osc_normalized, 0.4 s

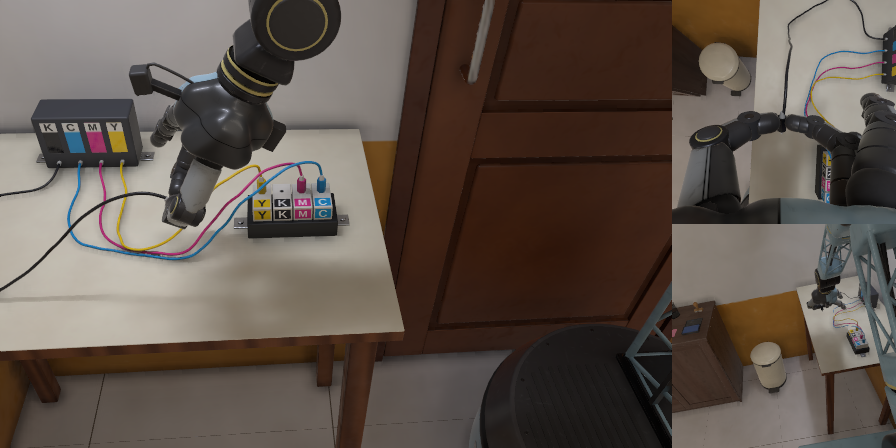R 860 13 171, 50 -2 -87, 1 -100 3, 5, tips 0 -17 159, 30 105 171, 0 11 161, -30 106 171. Base. Camera 744 563 634, -10 -73 -67, -99 9 5

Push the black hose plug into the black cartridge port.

[-0.226, -0.289, 0.038, 0.026, -0.459, 0.005, 1.00, 0.000, 0.013, -0.006, 0.000, -0.014, 0.008, 0.000, -0.016, -0.009, 0.000, -0.015, 0.007, 0.000, 0.000, 0.000]
